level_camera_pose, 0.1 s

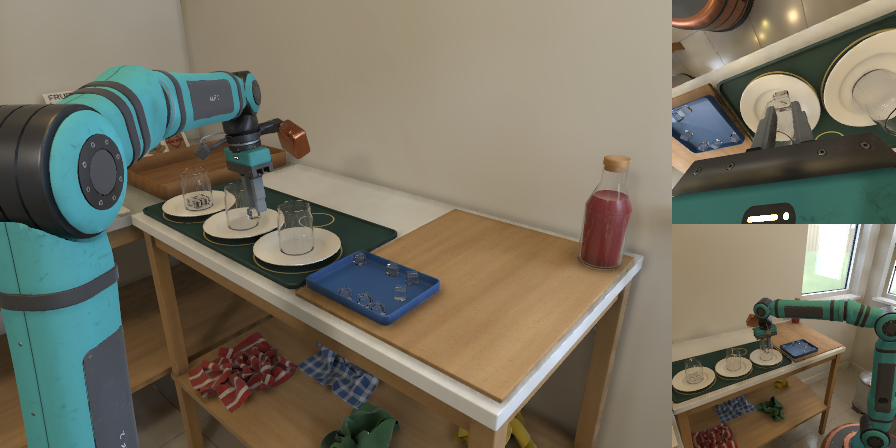R -178 375 984, 10 99 -4, -61 9 79, 21. Camera 500, -2 40 92, 100 4 0
R455594496510599496439509579021

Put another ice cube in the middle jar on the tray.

R448590512509599493435511576018
